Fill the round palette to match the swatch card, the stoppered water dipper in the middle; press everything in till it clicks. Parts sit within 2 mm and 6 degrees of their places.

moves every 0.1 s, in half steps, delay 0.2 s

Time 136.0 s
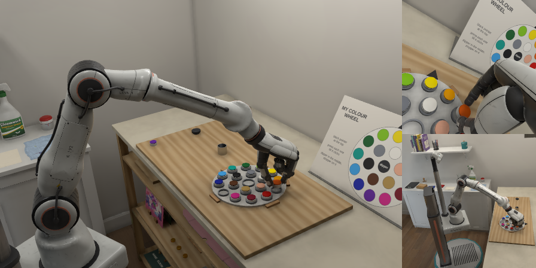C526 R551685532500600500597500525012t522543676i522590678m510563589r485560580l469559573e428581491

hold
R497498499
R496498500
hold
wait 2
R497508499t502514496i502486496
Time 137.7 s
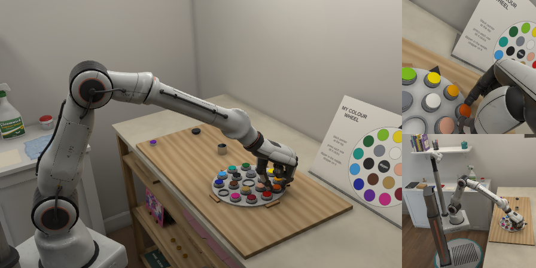C526 R551690532502600501597498525011t521544675i522589677m510563589r486561580l469559572e430581492

R496512500t502515496i502485496
R497498499t500505499i500495499
R498496501t500499500i500501500
R498494501t500499500
R497492499t500499500i500501500
R497486499t500499500i500501500
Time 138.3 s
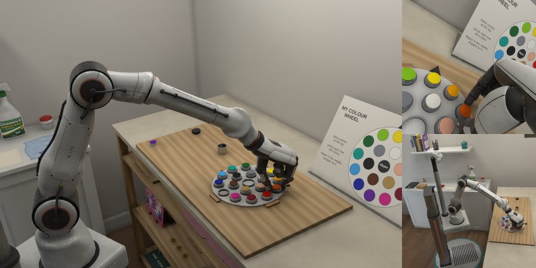C526 R550690532500600500597500525013t521543676i522591678m510563590r486561580l469559572e429581492

R494472502500498500500
R485460512500494500500t500498500
R459466534500492500500t500496500i500503500m500500503r500497504l501498504
R434480557500490500500t500495500i499504500m500498510r500496505l500498504
R419494569500488500500m499500508r500499507l501498508
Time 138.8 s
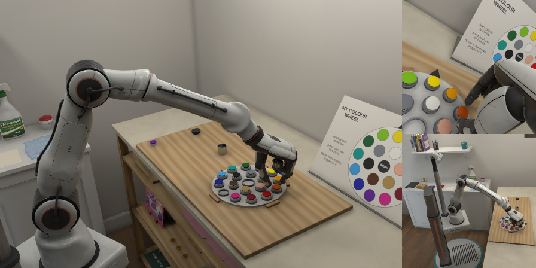C526 R548683534501600500596499527016t521541676i522592678m510564590r486561580l469559572e425579491

R421498568501488502500t500497501i499502500m499500504r500499504l501498506
R421500568501488502500i500501500m500498505r500500503l500500505
R420498571501488502500m500498506r500500503l500500502
R420498571501488502500r500500503l501500503
R419500569501488502500m500501503r500500503l501500502
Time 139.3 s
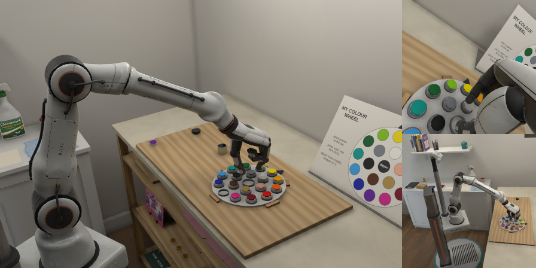C526 R527682553501600500593499538022t521536677i521597678m509561600r486558588l469556581e413576492

R419502569501488502500m500501502r500500503l501500502
R420500571501488502500m500501502r500500503l500500501
R420500571501488504500
R419498569501488504500r500499502
R421500568501488502500
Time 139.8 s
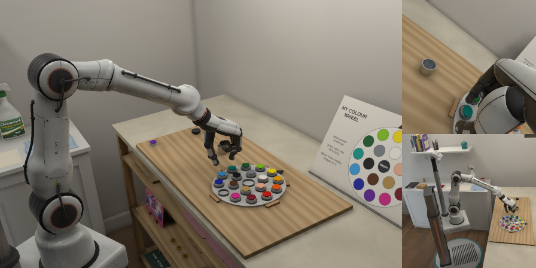C526 R506682572501600499588499548023t521535677i522598678m509561605r486558593l470556584e406574492

R421500568501488502500
R421500568501488502500
R421498568503488501500
R421498570503488503500
R421498570501488504500
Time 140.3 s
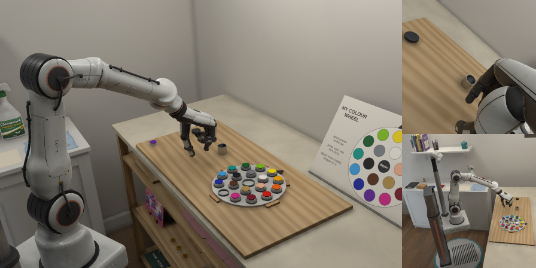C526 R484682592501600499582499557023t521535677i522598678m509561605r486557594l469556584e403574494

R421500568501488502500
R419500569501488502500
R421498568501488502500
R421500568501488502500
R421500568503488501500
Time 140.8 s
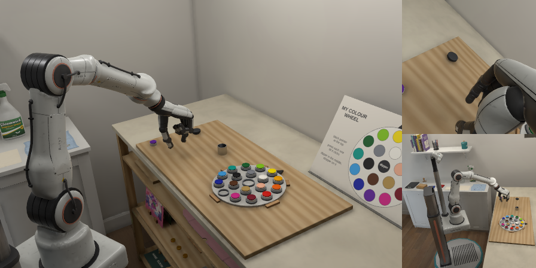C526 R461682613501600499575500566023t521535677i522598678m509561605r486557594l469556584e402575501

R423500567503488501500
R436502556503488501500
R448506545501490504500
R469512526501494504500
R488512509
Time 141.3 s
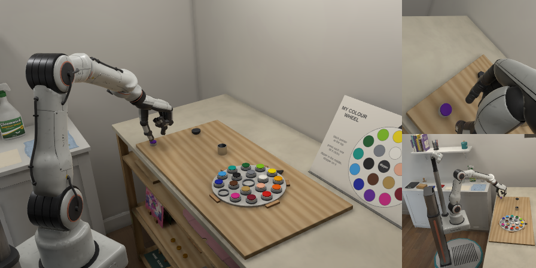C526 R443683629501600499568500574023t521535677i522598678m509561605r486557594l469556584e400578510

R497508499
hold
hold
hold
hold
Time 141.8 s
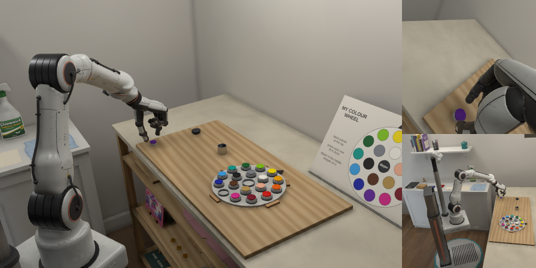C526 R440685632500600500567500575023t521535677i522598678m509561605r486557594l469556584e400578511

R503498497
R505498496
hold
hold
hold
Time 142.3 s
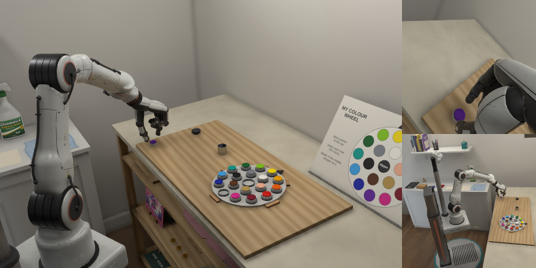C526 R440685632500600500567500575023t521535677i522598678m509561605r486557594l469556584e400578511

R500514496
R500528496t501504500i500498500
R499530498t501509500i500492500
R499520498t501504500i500495500
Rt500505499i500495499m500501499r500500498l501500499
R501500497t500501500i500498500m500501501r500501500l501500500
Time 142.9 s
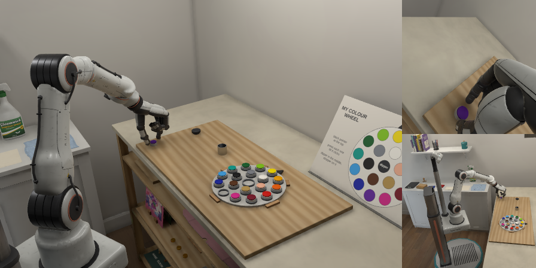C526 R440691631500600500567500575015t522541677i522593678m509561605r486557594l469556584e401579514

Rt500504500i500496500
Rt500501500i500499500m500500501
R499490498t500505498i500496498m500500497r500500497l500500498
R500480496t501508497i501492497m500499495r500500496l500500496
R507462489500502500500r500500496l501500496
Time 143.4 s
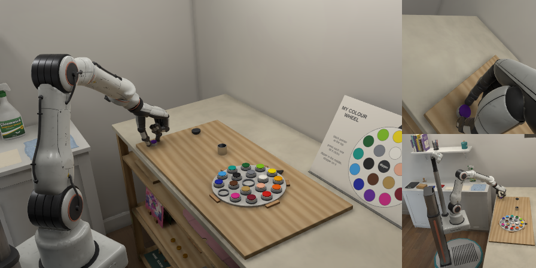C526 R440692631500600500567500575013t522542677i522591678m509562606r486558594l470556584e401579513

R517452477500508500500t501508498m500500495r500500496l501501496
R534460449500512500500m500500495r500500496l501501497
R552476421500514500500r500500496l501501497
R562488409500516500500m500500496r500501496l500501497
R563496410500516500500m500500496r500501496l500501497
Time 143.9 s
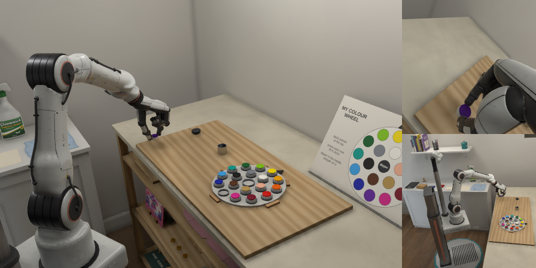C526 R446682623500600500571500570011t522544676i522590677m510562598r486557587l470557578e400576503

R564500408497516499500
R563498406497516499500m500500496r499501496l500501497
R562498409497516499500
R564500408497516499500m500501497r499501497l500501498
R563500410497516499500m499502498r500502498
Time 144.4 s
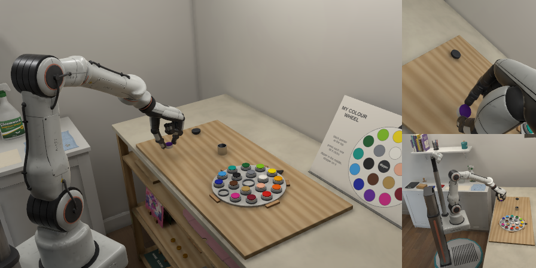C526 R463681599500600501581500559011t522544676i522590677m510562592r486558582l470559574e397573489

R564500408497516499500
R563498410497516499500
R563498410497516499500
R564500408497516499500
R563500410497516499500
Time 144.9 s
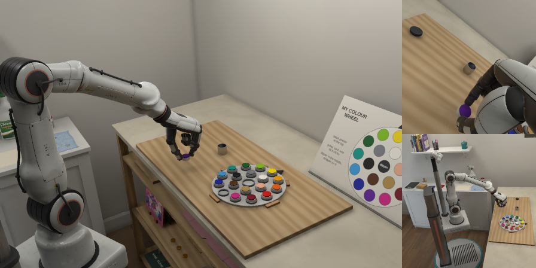C526 R480681574499600501589500546012t522544676i522590677m509564589r486560579l469559572e393573481

R562498409497516499500
R562498409497516499500
R565500410497516499500
R561502413497516497500
R552504423497514497500
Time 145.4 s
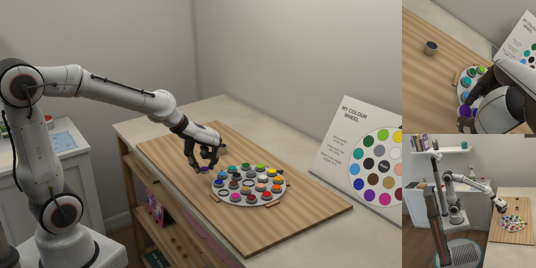C526 R497681549499600501595501532012t522544676i522590677m509564589r486560579l469559572e391573479

R542506440497512499500
R527512464497508499500
R511514483
R502510495
R502502499499502498500
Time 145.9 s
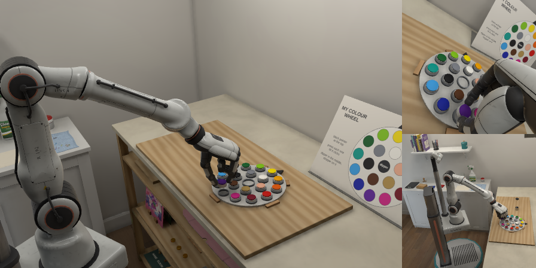C526 R507684533499600501597501522012t522544676i522590677m509564589r486560579l469559572e393573481

R500498500499502498500
hold
hold
R500500500
hold
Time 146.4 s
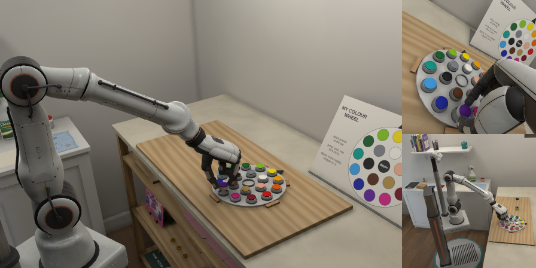C526 R508685533500600500598500521012t522544676i522590677m509564589r486560579l469559572e393573481

R499504498t501514497i502487497m500500501r499501501
R499514498t502520494i503481494
R499520498i503480494r499501500
R499520498i503479494m500500499
R497518499
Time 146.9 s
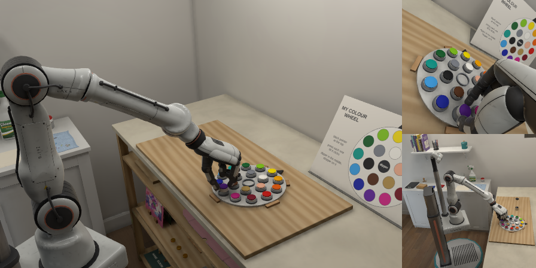C526 R508688532500600500598500521011t522545676i522590677m509564590r485561580l469559573e395573482

R497520499
R497518499t502520494
R497522497
R497524497
hold
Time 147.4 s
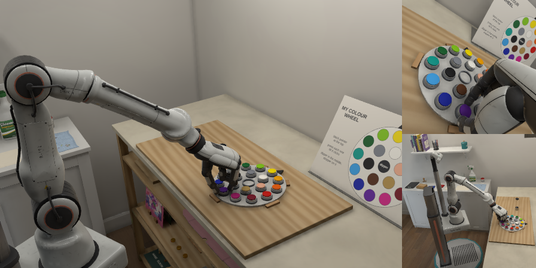C526 R508690532501600500598499521011t521544676i522589677m509564589r485561580l469559573e396573482

hold
R499510498t501510497i501490497
R499500498t500499500i500499500
R499498498i500501500
R499496498t500499500i500502500
R499492498t500499500i500502500
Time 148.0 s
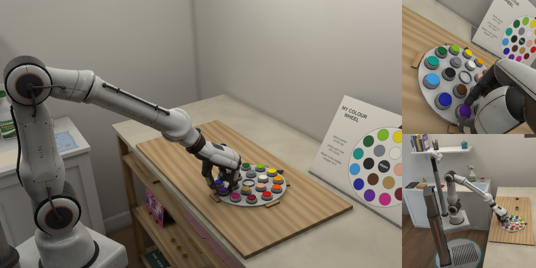C526 R508690532500600500598500521013t521543676i522590678m509564589r485561580l469559573e396573482

R500486500500498500500t500498500
R500470504500494500500
R499454515500490500500t500497500i500502500m500498504r500499502l501498503
R500460551500484500500t500493500i499507500m500499506r501495505l501497504
R501474589500480500500m500496508r501497509l500497508
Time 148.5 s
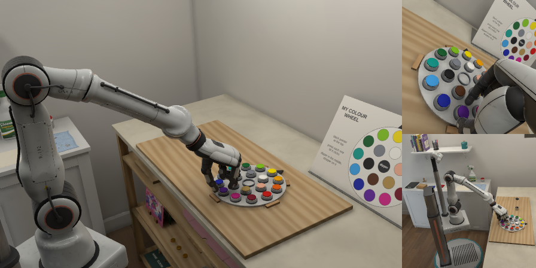C526 R508684534500600500597500525017t521540676i522593678m509563589r485561580l469559573e393573481

R504490607501480502500m500500510r501499505l499499505
R504496614501478502500t500498500i500502500m500501506r500500503l501499504
R502500614502478499500t500499501m500501504r499500503l501500502
R501500613504478499500m500500503l501500502
R501500611504480500500m500500503r500500503l501500503
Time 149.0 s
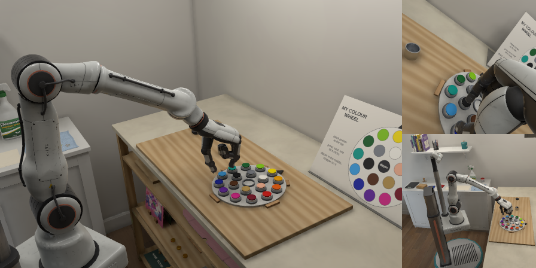C526 R509680558500600499591501542026t521534676i521600678m509562600r486557588l469556580e404574489

R501500613503480501500m500500503r500500503
R502498614504478499500m500501503r500500503l501500502
R503498610504478499500l500500501
R502500596504482499500
R500502575504486500500
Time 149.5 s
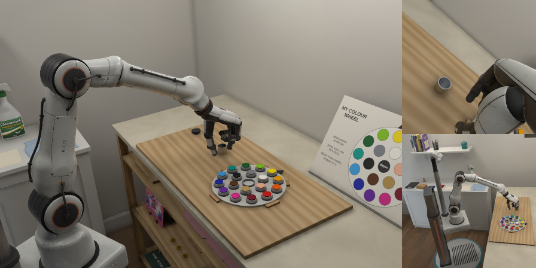C526 R510680592500600498579501561027t521533677i522600678m509562605r486557593l470556584e416579503

R500504547504490500500
R501506521504494499500
R500504504
R500500500
hold
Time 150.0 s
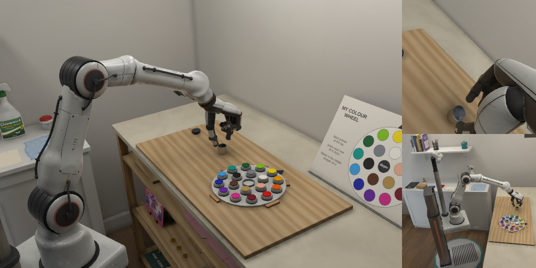C526 R510682604500600499574501567027t521533677i522600678m509562605r486557594l470555584e421582509

hold
hold
hold
R497498499
hold
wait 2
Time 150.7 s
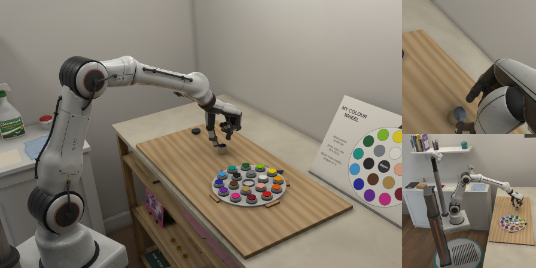C526 R510682604500600500574500567027t521533677i522600678m509562605r486557594l470555584e421582509

R497518499
R497536499t501504500i500498500
R499536498t501506500i500493500
R499520498t500506500i500489501
R499508498t500505500i500491500
Rt500505500
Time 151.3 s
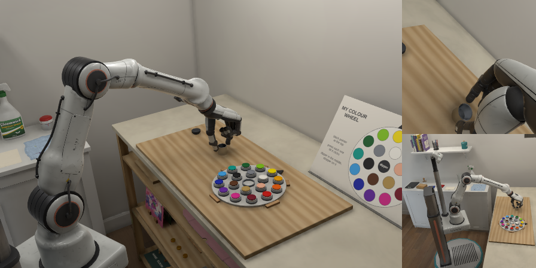C526 R510688604500600500574500567021t522538677i522596678m509562605r486557594l470555584e422583510

Rt500504499
Rt501507498i501493498m500500497r500500497l501500498
Rt500511497i501489497m500499495r500500496l501501496
R499498498r500500496
R499492498t500511497i501489497m500500495r500500496l501501496
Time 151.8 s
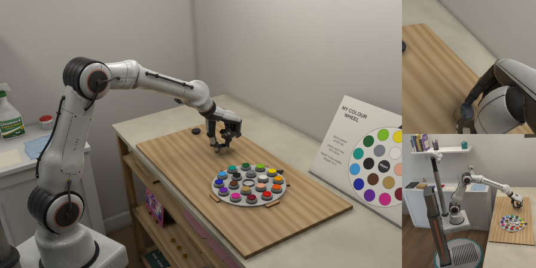C526 R510689604500600500574500567017t522539677i522592678m509562604r486557592l470555583e422583510

R499482496m500500495r500500496l501501497
R501464491r500501496l501501497
R506454481500498500500t501511498m500500496r500501496l500501497
R516458451m500500496r500501496l500501497
R524472423
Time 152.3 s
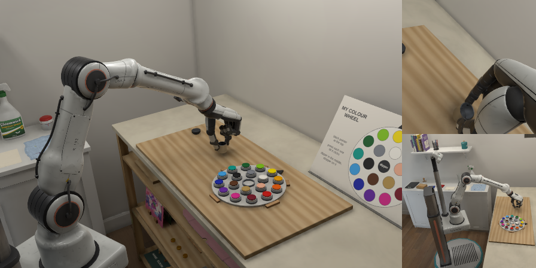C526 R511682602501600500574500568016t521540676i521592678m510562596r486558585l470558577e420581508

R530486408501498502500m500500496r500501496l500501497
R531494405
R531498405498498501500m500501497r499502498l500501498
R530498408498498501500
R530500408498498501500m499502498r499502499
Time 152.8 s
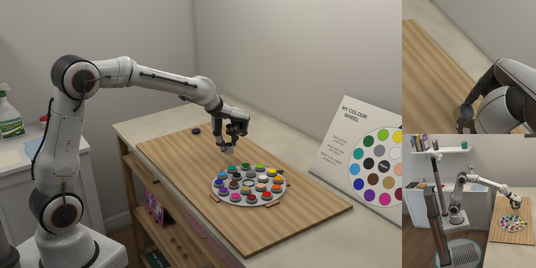C526 R518679579500600501572499569016t522540677i521592678m510562591r486559580l469559573e417578497

R530498408
R530500408498498501500
R530502410
R526504420
R519508437500498500500
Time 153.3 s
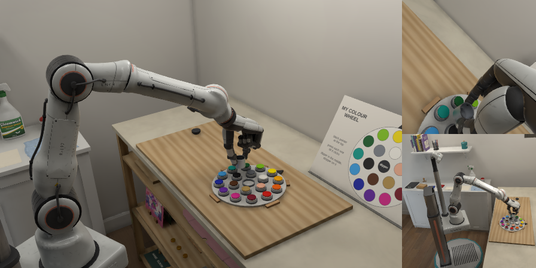C526 R526679556500600501571500570017t522540677i521592678m509564589r486561580l469559573e417577491

R510512464
R504514483
R499508496
hold
R498498501497500499500
